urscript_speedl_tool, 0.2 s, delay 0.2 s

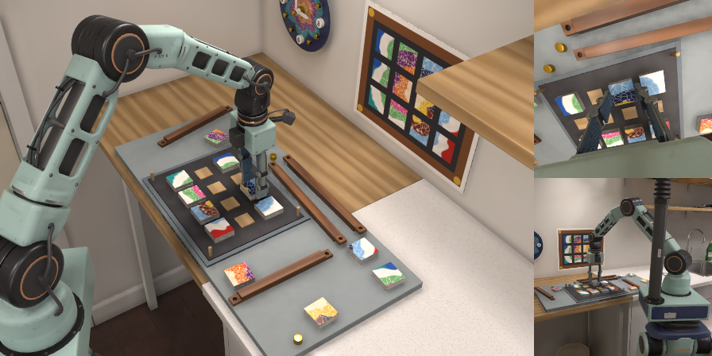R -31 937 1066, 0 100 0, 54 0 -84, 47. Base. Camera 1000, 0 65 76, 100 0 0

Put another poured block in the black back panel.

speedl(in_tool([0.000, 0.000, 0.017, 0.00, 0.00, 0.00]), a=5)
rq_move(180)
set_base([0.000, 0.000, 0.00])
